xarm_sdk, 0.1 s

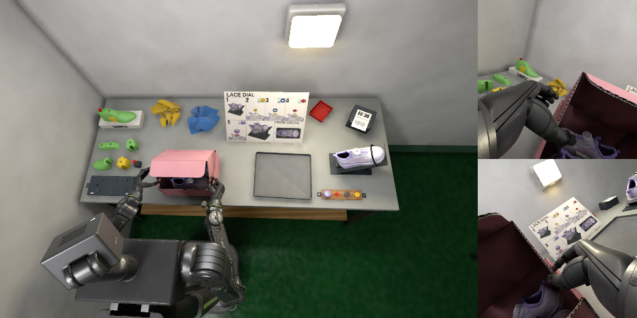R 441 -127 173, 75 60 -27, 63 -78 0, 0, tips 14 30 105, 15 48 106, 6 38 53, -9 36 47, -18 35 43. L 445 136 213, 57 -69 -45, -78 -62 -4, 69, tips 12 1 105, 18 -80 105, 3 -80 105, -10 -79 103, -23 -80 90. Base. Camera 64 -358 1389, 37 8 -93, 4 -100 -7
right.set_servo_cartesian([441.1, -127.1, 173.0, 179.5, -74.0, 39.5])
right.set_gripper_position(4)
right.move_thumb(13.9, 29.7, 104.6)
right.move_index(15.1, 47.6, 105.7)
right.move_middle(5.5, 37.7, 52.7)
right.move_ring(-8.7, 36.2, 47.3)
right.move_little(-18.4, 35.4, 43.0)
left.set_servo_cartesian([445.2, 136.0, 213.1, -175.0, -63.1, -56.1])
left.set_gripper_position(727)
left.move_thumb(12.4, 1.2, 104.8)
left.move_index(17.6, -80.5, 105.5)
left.move_middle(3.3, -80.3, 105.3)
left.move_ring(-10.2, -79.2, 103.1)
left.move_little(-23.2, -80.0, 89.6)
base.move(0.0, 0.0, 0.0)

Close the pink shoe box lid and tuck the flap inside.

right.set_servo_cartesian([441.8, -125.7, 171.7, 180.3, -73.9, 39.2])
right.set_gripper_position(0)
right.move_thumb(16.2, 42.3, 100.5)
right.move_index(15.6, 35.2, 100.9)
right.move_middle(5.5, 37.7, 52.6)
right.move_ring(-8.9, 35.5, 46.9)
right.move_little(-18.1, 35.4, 43.1)
left.set_servo_cartesian([466.0, 135.1, 237.0, -180.0, -50.3, -65.5])
left.set_gripper_position(850)
left.move_thumb(12.5, 11.0, 103.6)
left.move_index(17.6, -88.7, 104.4)
left.move_middle(3.3, -89.3, 105.2)
left.move_ring(-10.2, -90.0, 101.8)
left.move_little(-23.2, -87.7, 86.1)
base.move(0.0, -0.1, 0.0)
